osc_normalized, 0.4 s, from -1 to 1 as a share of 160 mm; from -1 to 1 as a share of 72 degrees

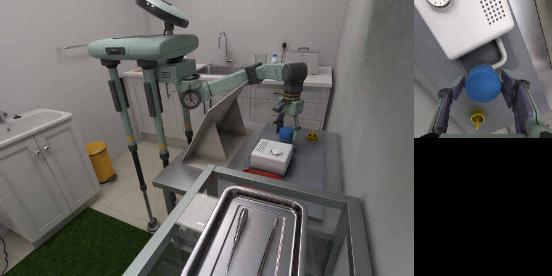R 740 -100 106, 0 0 -100, -86 51 0, 70. Base. Camera 816 -965 544, -41 78 -48, 90 43 -6

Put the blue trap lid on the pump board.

[0.001, -0.003, -0.001, 0.000, 0.000, -0.108, -0.17, 0.000, 0.000, 0.000]
